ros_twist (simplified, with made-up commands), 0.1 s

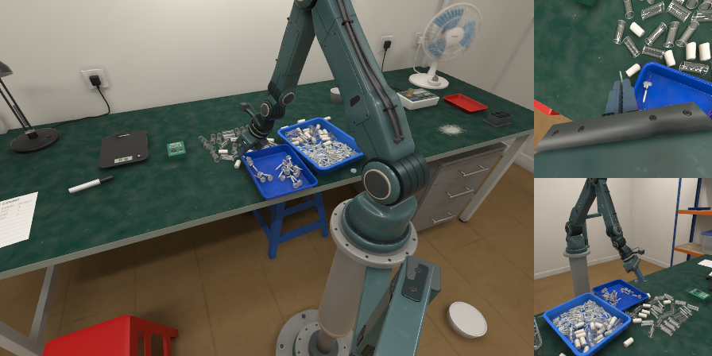R 438 -209 91, 53 -5 -85, -16 -99 -5, 3. Camera 55 424 624, 31 -68 -66, -91 -42 0

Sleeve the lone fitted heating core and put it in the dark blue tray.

twist: {linear: {x: -0.085, y: -0.177, z: -0.011}, angular: {x: 0.01, y: 0.15, z: -1.08}}
gripper: {position: 0.000}
